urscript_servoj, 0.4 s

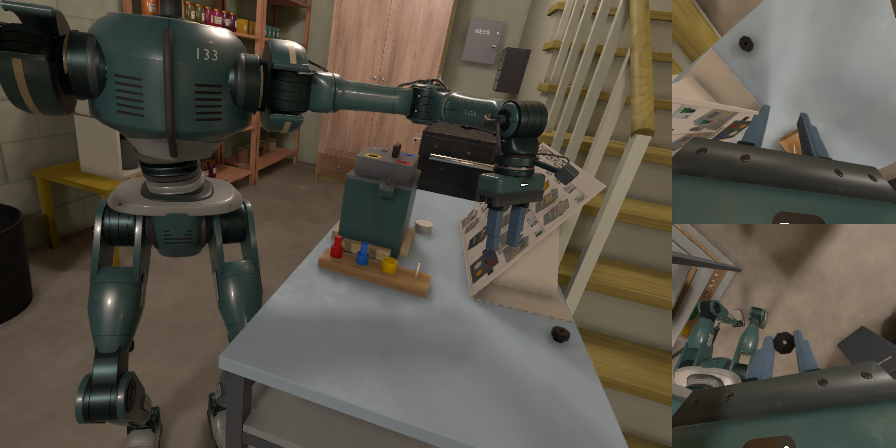R joints 133 73 -104 120 -65 107 29, 334 -315 315, 0 0 -100, 35 -94 0, 27. L joints 88 89 -85 92 -95 86 12, 405 557 170, 14 7 -99, 15 -99 -5, 40. Torso joints 342. Base. Camera 907 50 433, -86 32 -39, 30 95 13
servoj([2.3138, 1.2681, -1.8127, 2.0901, -1.1409, 1.8657, 0.5008]) # right
rq_move(192) # right
servoj([1.5340, 1.5497, -1.4759, 1.6063, -1.6495, 1.4959, 0.2034]) # left
rq_move(162) # left
set_torso([0.342])
set_base([0.000, 0.000, 0.0000])

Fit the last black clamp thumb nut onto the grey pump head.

servoj([2.3139, 1.2665, -1.8128, 2.0899, -1.1405, 1.8664, 0.5018]) # right
rq_move(213) # right
servoj([1.5339, 1.5512, -1.4760, 1.6070, -1.6491, 1.4939, 0.2029]) # left
set_base([0.000, 0.000, -0.0898])
